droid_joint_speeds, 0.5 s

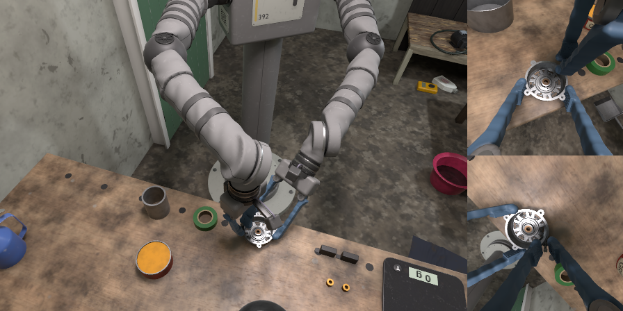R joints 89 31 -97 51 -117 101 -40, 692 -316 44, 0 0 -100, 48 -88 0, 11. L joints 75 -10 -88 41 -100 44 -31, 692 -253 23, 32 -65 -69, -90 -44 0, 67. Camera 1021 -443 727, -61 19 -77, 30 95 0

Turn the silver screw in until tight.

[-0.01, 0.00, 0.02, 0.01, -0.02, 0.01, 0.35, 1.00, 0.00, 0.00, 0.00, 0.00, 0.00, 0.00, 0.00, 0.53]
